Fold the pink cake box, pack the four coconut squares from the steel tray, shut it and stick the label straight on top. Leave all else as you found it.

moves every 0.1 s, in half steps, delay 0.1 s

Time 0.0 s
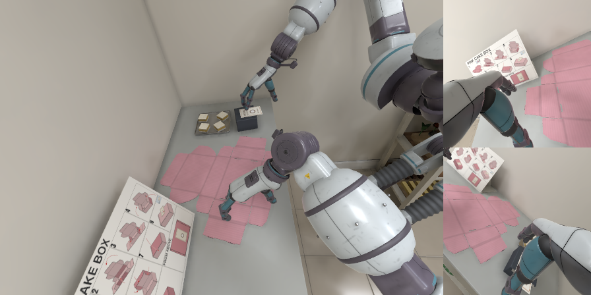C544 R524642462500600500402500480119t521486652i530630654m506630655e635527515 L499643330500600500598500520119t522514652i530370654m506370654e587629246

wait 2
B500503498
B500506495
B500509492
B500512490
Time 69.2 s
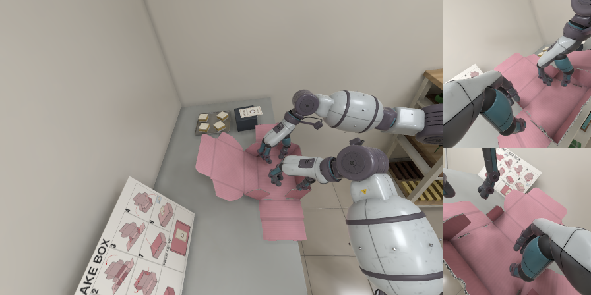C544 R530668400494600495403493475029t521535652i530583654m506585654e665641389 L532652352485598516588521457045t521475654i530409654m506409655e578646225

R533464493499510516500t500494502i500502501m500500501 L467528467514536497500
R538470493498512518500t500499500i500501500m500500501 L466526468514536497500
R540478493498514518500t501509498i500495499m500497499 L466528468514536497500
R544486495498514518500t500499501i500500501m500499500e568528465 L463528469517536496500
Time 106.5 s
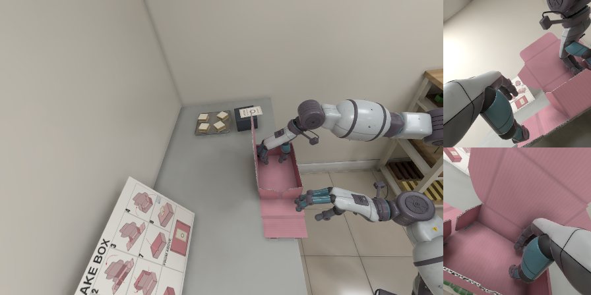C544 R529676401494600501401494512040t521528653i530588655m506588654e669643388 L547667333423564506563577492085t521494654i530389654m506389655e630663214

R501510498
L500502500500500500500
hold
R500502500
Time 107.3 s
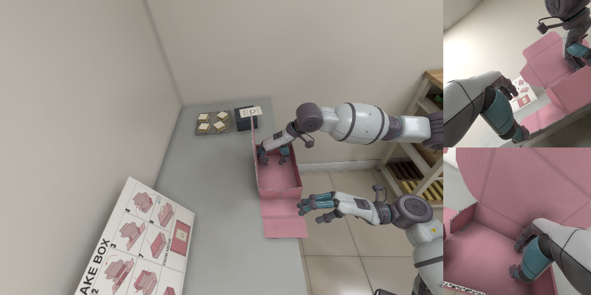C544 R529678401497600500402497518040t521528653i530588655m506589654e667644385 L548669332421561506561579495085t521495654i530389654m506389655e632663215

R498498499
hold
hold
R502508501 L496524502501498503500
R501514503500498500500 L491546506500498507500
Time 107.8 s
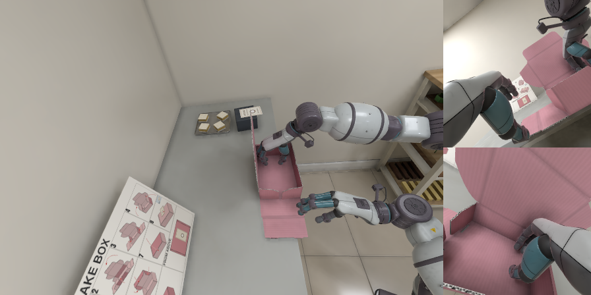C544 R528678401497600500402497518040t521528653i530588655m506589654e667644385 L547669332421561506561579495085t521495654i530389654m506389655e632663215

R499520502 L486552507499498509500i500500501
R499516502500498500500 L478544508500498507500
R500516500500498500500 L469534504501498506500
R499518502 L460522503501498506500
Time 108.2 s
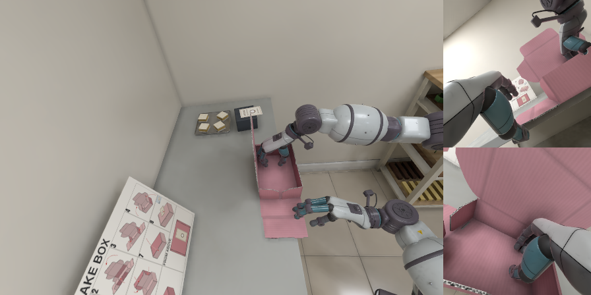C544 R528681402497600500401497517040t521528653i530588655m506589654e667645385 L544678334418557504557582496085t521495654i530389655m506389655e630663217

R499524502500498500500 L453512503
R501530503 L450502504e467498507
R501532503t500501500i500498500 L464484501504498500500
Rt500505500i500496499m500499500 L484468495507496500500
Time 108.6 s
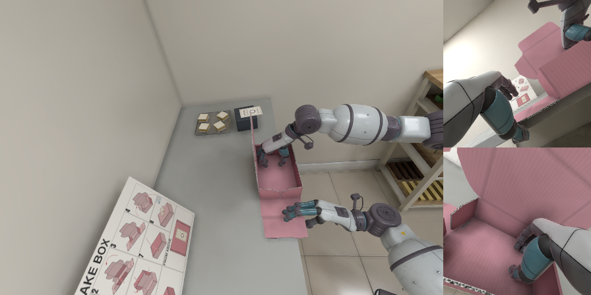C544 R528681402498600500401498516040t522528653i530588655m506588654e666644385 L535681334416554504554584497085t521495654i530389655m506389655e624662220

Rt500509499i500494499m500497500 L495456492510494499500
Rt500510499i500493499 L494452494510492499500t500499500
Ri500496499 L492452502510492499500
Rt500506500i500499500 L489452510511492498500
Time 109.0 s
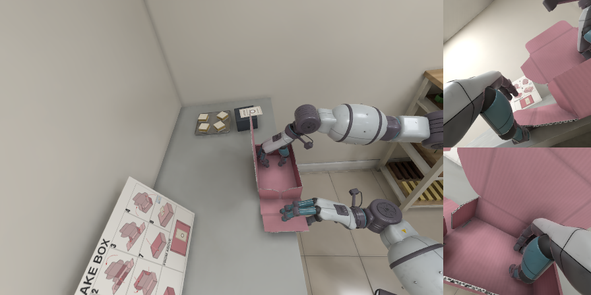C544 R529681402499600499401499516035t522529652i530584654m506586654e666644385 L534673332416555504555584505086t521496653i530389655m506389655e625663220

Rt500504500i500502500m500501500 L491450513514492497500t500498500
Rt500503500i500504501 L492452516514490497500t500497500e498502532
Rt500502500m500502500 L490460527509492494500e477498535
Rt500501501i500503501 L487468539502496489500t500497500e462494537
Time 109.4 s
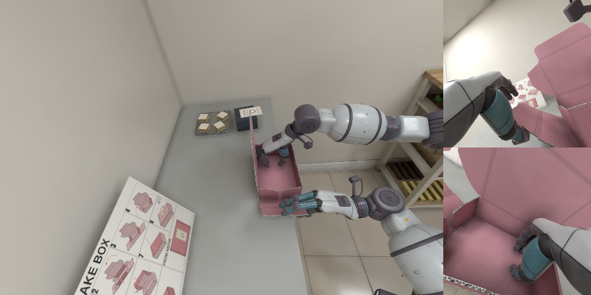C544 R529681402499600499401499516034t522530652i530583654m506585654e666644385 L533664333417556504556582515086t521496653i530389655m506389655e626663226

L486472543500498488500e469496544
Rt499500501i500503501 L485476545500500488500
Ri500503500 L487490546495504485500t502498500
L484500547491506485500
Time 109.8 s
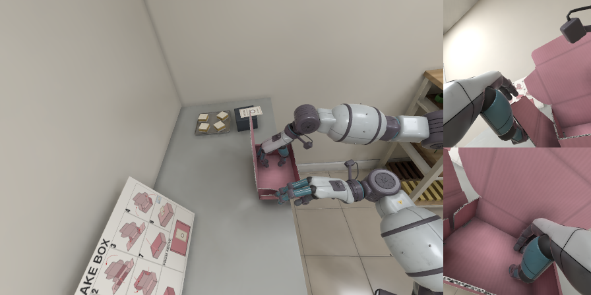C544 R528681402499600500401499516037t522529653i530585654m506587654e666644385 L532657340421561504561577519085t520494653i530389655m506389655e621662235

L482508546489508484500
L483510544489512484500m500501500e467490526
Rm500501500 L487512532487518487500i500499500e458490499
L487514520485522493500i500502500e463494476
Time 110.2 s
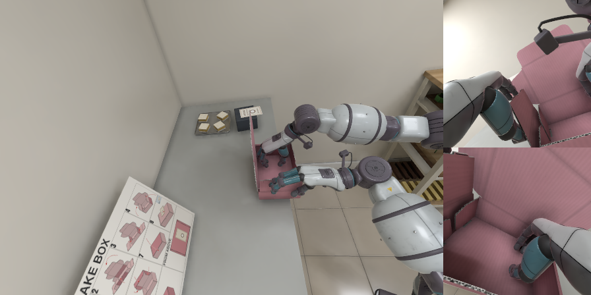C544 R528681402499600499401499516038t522529653i530587654m506587654e666644385 L529658351430572503572569509083t521493653i530389655m506390655e617661242

Rt499500500 L491518513484526495500
Rt499502500i500499500 L490514512485526497500t500497501i500499500m500502500
Rt500503500m500499500 L489510514483526504500i500502500m500505500
Rt500506500i500497500m500498500 L489512514481528507500t499495500i500505500m500505500
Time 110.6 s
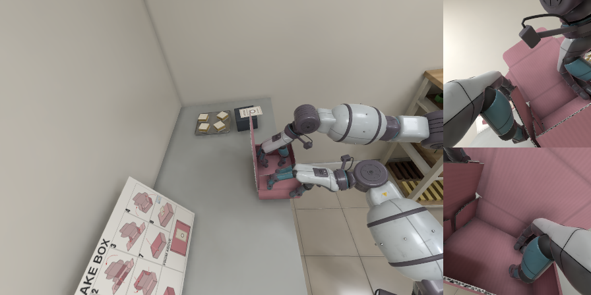C544 R528681402499600500401499516039t522529653i530587654m506588654e666644385 L528661354434575506574566488081t522492653i529390655m506391655e610660237

Ri500496500 L490514512479528510500t500497500i501509500m500505500
L490512512479528510500i501503500m500504500
Rt500504500i500499500 L489514514479526510500t500497500i501504500m500503500e452482464
Rt500503500i500501500m500501500 L489514514479526510500i501504500m500504500
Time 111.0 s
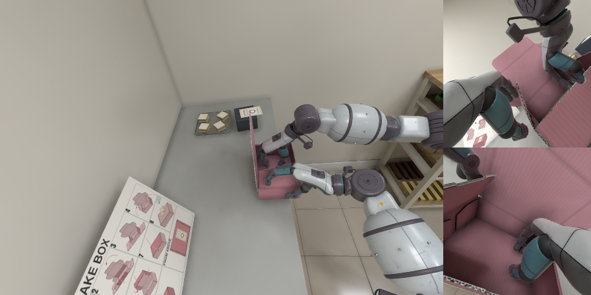C544 R528681402499600500401499516036t522529653i530585654m506586654e666644385 L526662356430571508565568466072t521488654i529395655m506396655e601658229

Rt500502500i500502500 L489516514477526509500t500497500m500505500
Rt500501500 L489520514475524510500t500497500i501505500m500505500
Ri500502500 L489520514473522509500t500496500i501508500m500505500
L489520514473522509500i501504500
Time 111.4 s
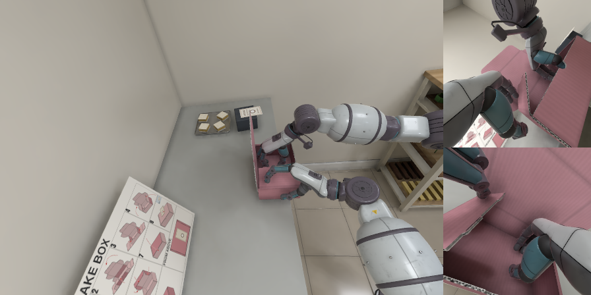C544 R528681402499600500401499516037t522529653i530585654m506587654e666644385 L524665359425566510549565442065t521485654i529397655m506402655e592653223

Rt499500500m500501500 L489522514473522509500t500496500i501504500
L490522512473522509500t500496500i501505500m500503500e450474489
L489520510472520506500t500496500m500503500
Rt500503500i500500501m500499500 L490520505471518505500t500496500i500500499m500504500
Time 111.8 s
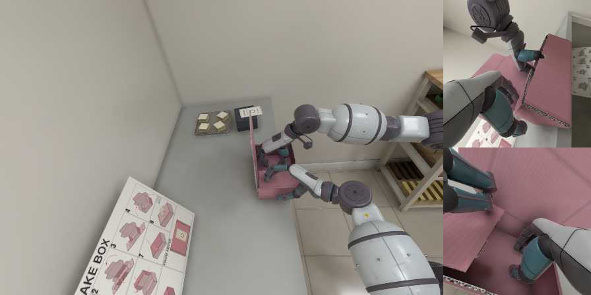C544 R528681402499600500401499516038t522529652i530586654m506588654e666644385 L523668361421561509534554423056t522480654i530402655m506406655e583649221

Rt500507500i500498500m500498500 L491520503469516504500t500496500i500498500m500503500
Rt500508500i500498500 L492520502470516502500t500496500i500498500
Rt500507500 L492522502470516502500t500497499i500503500
Rt500504500i500501500 L491522503470518502500t500496499i500506499m500501499
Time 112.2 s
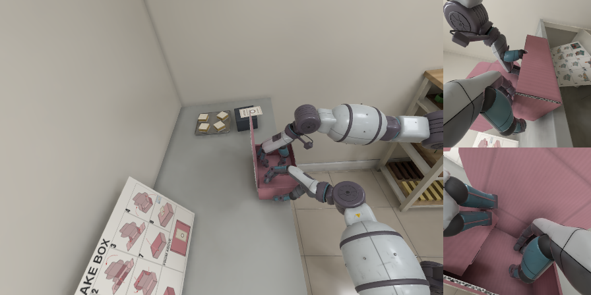C544 R528681402499600500401499516036t522529653i530584654m506586654e666644385 L521672361420559505521537409050t522476654i529401655m506410655e574643220

Rt500502500m500501500 L487524501469520499500e449460498
Rt499501500i500502500 L487524499471520498500i501504500e444456498
Rt499501500i500502500 L487524499471522498500t500498500i501504500m500502500
Rt499501500m500501500 L485526497469520497500t500498500
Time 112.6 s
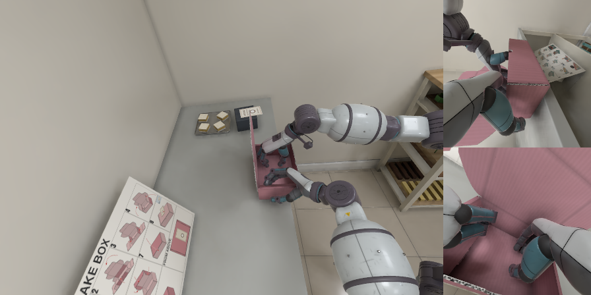C544 R528681402499600500401499516036t522529653i530585654m506586654e666644385 L520675361419558504509519402044t522472653i529404654m506411654e564636220

L479518499477514495500t500497500i500505500m500502500
L477512499487508494500t500496499i500505500m500503500
L481508500t500495499i500506500m500503500
Rt500504500i500499500m500499500 Lt500494499i500506500m500504500
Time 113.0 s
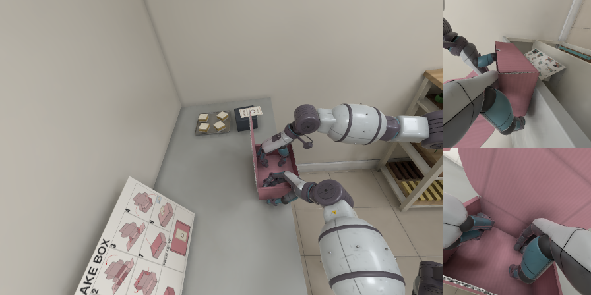C544 R528681402499600500401499516038t522529652i530586654m506588654e666644385 L517679360420560504495500400038t522469652i529408654m506413654e556629220

Lt500494499i500507499
Lt500494499i500507499m500504499
Lt500495499i500508499m500505499
Lt500495499i500509499m500505499
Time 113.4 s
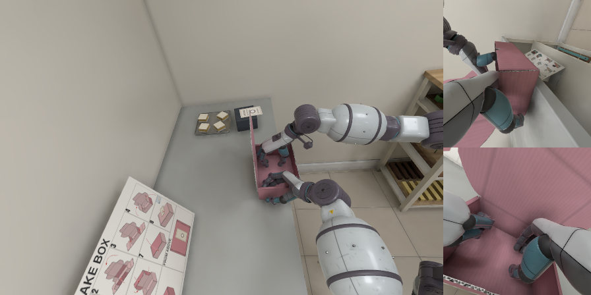C544 R528681402499600499401499516037t522529652i530585654m506587654e666644385 L517679361421561504495500400029t522462651i529410654m506416654e555628220

Rt499503500i500501500 L491504499500500500500t500495499i500509498m500505499
Rt499502500 L490504501t500495499i500510498m500505499
Rm500501500 L488504500t501495499i500510498m500505499
Lt501494499i500510498m500505499
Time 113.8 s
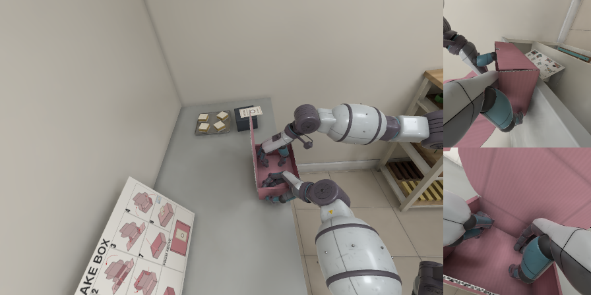C544 R528681402499600499401499516037t522529652i530585654m506587654e666644385 L516679361421561505494500400021t522457650i530413654m506419654e555628220

Lt501492498i500511498m500505499
Rt499503500m500499500 L491506499t500491498m500506499
Rt499504500i500499500 L492514497501500503500t500490497i500512497
Rt499505500 L492522497500500504500t501489497i500513497m500507498
L492522497500498504500t501487496i500514497
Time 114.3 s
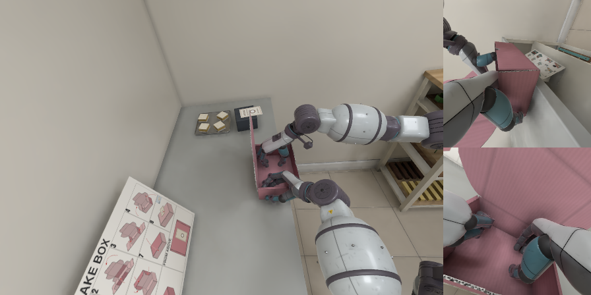C544 R528681402499600500401499516037t522529652i530585654m506587654e666644385 L516679361420560505493500400019t522457651i530415654m506420654e555628220

Rt499503500 Lt502486496m501507498
Rt499498501i500504501m500502501 Li500515497m501508498
Rt499497502 Lt503485495
Rt499496501m500502500
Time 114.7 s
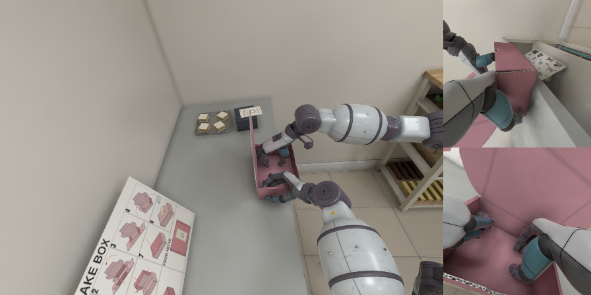C544 R529681402499600500401499516035t522530652i530585654m506587654e666644385 L517680361419558506494501400018t521457651i530415654m506421654e556629220

Lt503483495i500516496m500508497
Rt499496501i500502500 Lt503482494
R495506504500500500500 L495506504500500500500i500517495m501509496
Lt503480493i500518495
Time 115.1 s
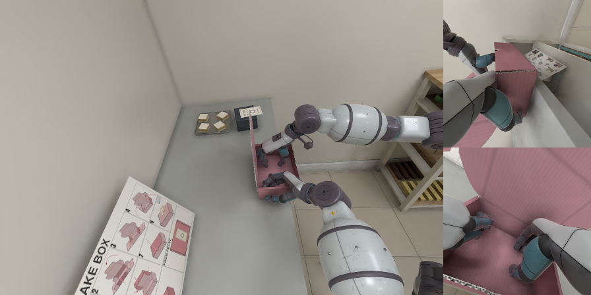C544 R528681402498600500401499516039t522529653i530587655m506588654e666644385 L517680361419558506494501400018t521457651i529415654m505421654e556629220

Rt499495501
Lt503478492
Ri500499500 Lt503477492i500518495m500509497
R500510500 L496508500t503475490i500519494m500510496
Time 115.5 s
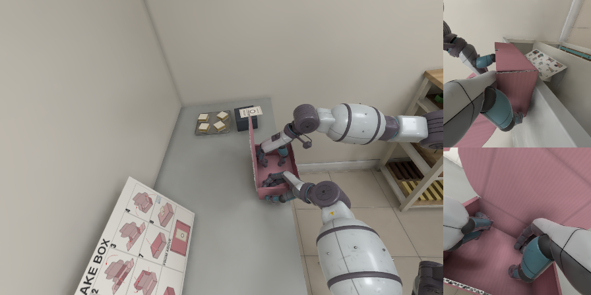C544 R528681402499600499401499516041t522527654i530589655m506587654e665644386 L516679362419559506493501400017t521457651i529417654m506422654e556629220

R503524499t499498500m500501501 L492516497498498499500t503474490i500519494m500510496
R506538499502498504500t499499500 L491524496496498500500t503473489i500518494m501511496
R506540499 L491526496
Lt503473489i499519494
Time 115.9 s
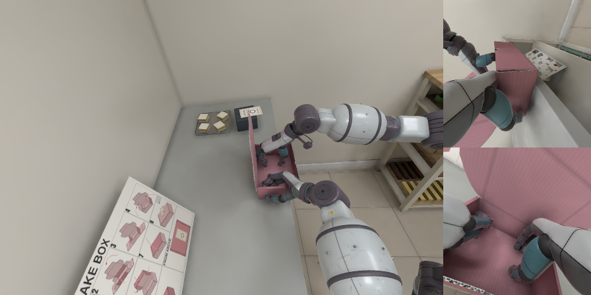C544 R528681402498600500401498516042t521526653i530588655m506588655e666644385 L516679361419559505494501400013t522455651i530420653m505424653e556629221

R502540501t499498501m500500499 Lt504473489i499520493m501511496
L489526498
R501540503 L489522498
Rt500496501 L488510500498498496500
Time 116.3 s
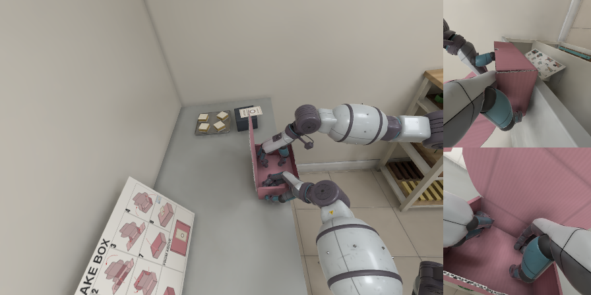C544 R528681402498600500401498515039t520529653i530588655m506588654e666644385 L516680361420559505494500400013t520455651i528420653m506424653e556629221

L487498499498498492500
L488496500499500494500
Rt501495501 Lt504474489i501514495m500511496
Rt501496502 Lm500512496
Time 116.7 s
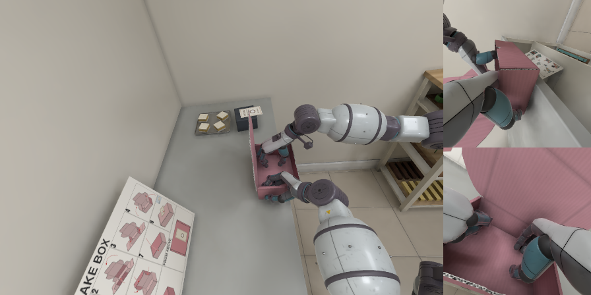C544 R528681402499600500401499515039t520528653i530587654m506589654e666644386 L516680360423563504495499400003t521451650i529427652m507426653e555628220

L492500505i500515495
L492512505501500506500t504473488i499517494m500513495
L494526506501500510500
Rt500495501 L495526504500498507500
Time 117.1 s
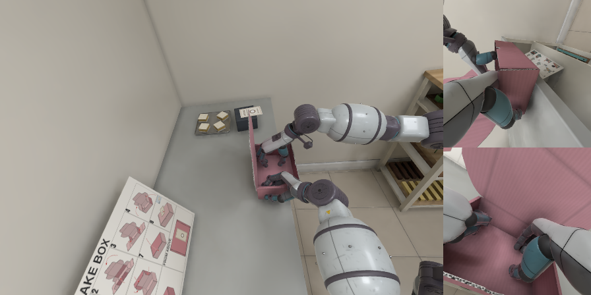C544 R528681402499600500401499515040t522528653i530588655m506589654e666644386 L516680360421562504494499400003t521451650i529427652m506427654e555628220

hold
hold
hold
L494506506500500500500
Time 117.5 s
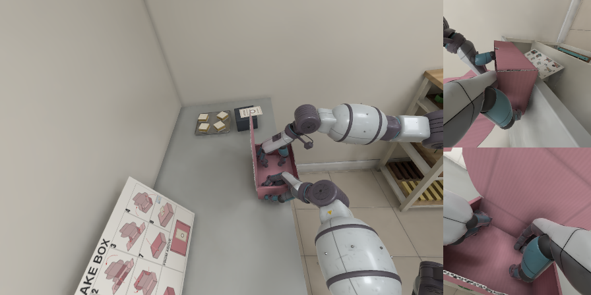C544 R528681402499600500401499515039t521529653i530588655m506589654e666644385 L516680361421561504495500400003t520451650i529428652m505427654e556628221

Rt501494501
Rt501493501 L494508506
hold
hold
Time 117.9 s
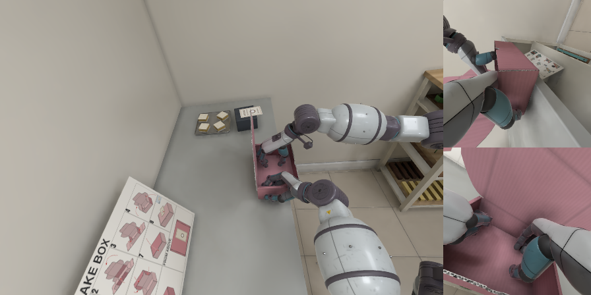C544 R528681402499600500401499515039t521529653i530588655m506588654e666644386 L516680360422562504494499400003t520451650i529428653m505427654e555628221

Rt501493502m500500501 L495504504498500499500
hold
L497506505
hold
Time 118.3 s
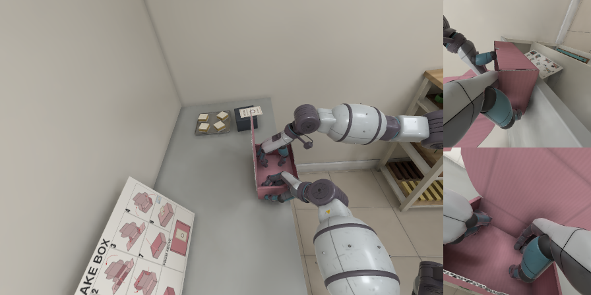C544 R528681402499600500401499515040t521528653i530588655m506588655e666644386 L516680360422562504494499400003t520451650i529427653m505427654e555628221

Rm500501500 L496504502500500500500
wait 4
Rm500502499 Lt502486495i500509497m501506498
Rt500494501 Lt499500500i500501500m500501500
Lt500501500i500499500m500499500
hold
Rt500493501 Lt500500499i500499499m500499499
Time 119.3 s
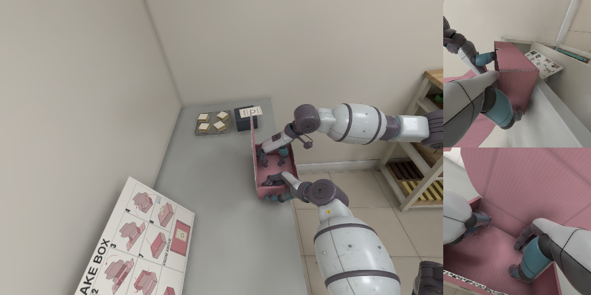C544 R528681402499600500401499515039t522528653i530588655m506587654e666644386 L516679361422562504494499400007t520453651i529426653m506426655e555628220

Rm500503501 Li500499500m500499500
L498506503t500505500i500495500m500495500
Lt500514502i500488501m500489500
Rt500493501 Lt500516502i501487501
